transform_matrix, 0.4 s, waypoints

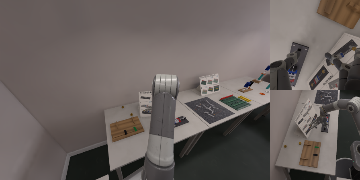R 472 -364 119, 7 1 -100, 98 19 7, 81, tips 0 -61 176, 30 125 157, 0 44 178, -30 124 157. Camera 20 116 850, 75 -38 -55, -45 -89 0
matrix: -0.185 0.981 0.066 0.472 0.983 0.185 0.006 -0.364 -0.007 0.066 -0.998 0.119; gripper: 0.081; thumb: 0.000 -0.061 0.176; index: 0.030 0.125 0.157; middle: 0.000 0.044 0.178; ring: -0.030 0.124 0.157

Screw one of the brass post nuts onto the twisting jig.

matrix: -0.314 0.948 0.050 0.505 0.949 0.313 0.019 -0.301 0.003 0.053 -0.999 0.119; gripper: 0.055; thumb: 0.000 -0.044 0.176; middle: 0.000 0.033 0.178; ring: -0.030 0.124 0.158
